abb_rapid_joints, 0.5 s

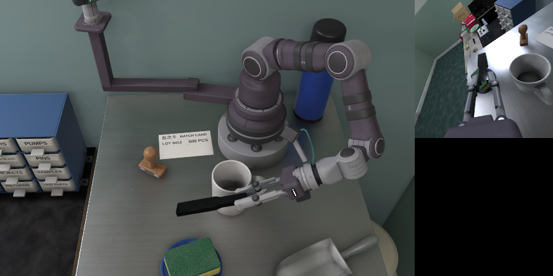R joints -57 55 -19 93 66 49 -90, 263 -2 152, 20 -87 -46, -96 -7 -29, 17. Camera 675 -1 788, -64 -11 -76, -16 99 0
MoveAbsJ [-57.0,54.8,-18.8,93.3,66.3,49.1,-89.8], vmax, fine, tool0;
g_MoveTo 17.2;

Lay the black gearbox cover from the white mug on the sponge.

MoveAbsJ [-57.5,83.5,-21.3,86.1,61.4,33.0,-93.4], vmax, fine, tool0;
g_MoveTo 8.9;
